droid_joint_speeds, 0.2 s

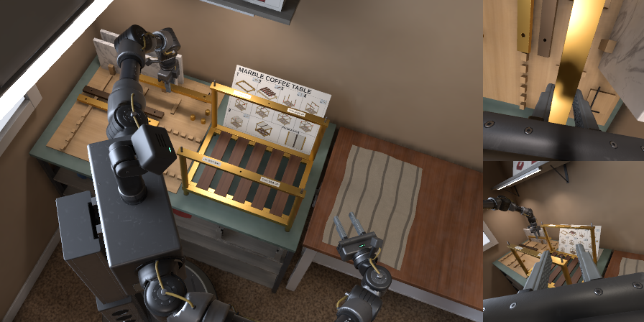R joints 93 43 -116 79 20 53 -89, 627 -149 526, 1 99 -14, 100 -1 -1, 40. L joints 64 79 -114 57 -45 26 38, 279 751 165, -1 -10 -99, 62 78 -9, 30. Torso joints 924. Base. Camera 97 -563 1849, 19 45 -87, 95 -30 5

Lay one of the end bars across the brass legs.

[-0.01, -0.01, 0.01, -0.02, 0.00, 0.00, 0.01, 0.64, 0.54, -0.05, 0.22, 0.11, -0.63, -0.29, -0.12, 1.00, 0.000, 0.000, 0.000, 0.00]
